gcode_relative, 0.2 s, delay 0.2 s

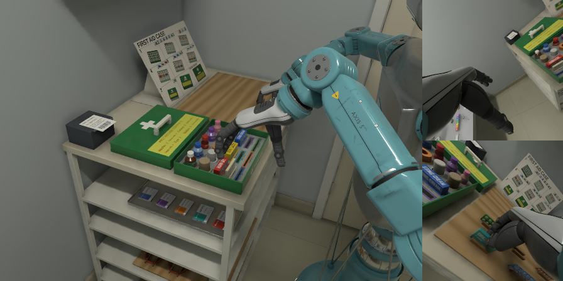R 457 -327 61, 0 0 -100, 99 -14 0, 4, tips 15 39 124, 21 58 125, 4 57 123. L 441 321 293, 0 0 -100, -100 0 0, 96, tips 15 12 123, 21 -106 124, 4 -106 125. Base. Camera 396 864 680, 19 -81 -55, -97 -26 4

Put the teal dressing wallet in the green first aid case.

T1 G91 G1 X-0.1 Y0.1 Z8.0 A0.0 B0.0 C0.0 S0.0
